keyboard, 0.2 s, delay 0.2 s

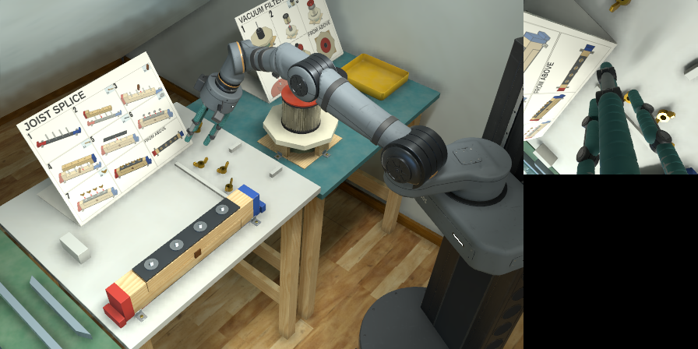R -191 1028 1251, -46 89 4, 65 30 69, 50. Base. Camera 1107, -1 69 73, 100 1 0

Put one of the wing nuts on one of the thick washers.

> d2 f6 w41 i2 q4 j1
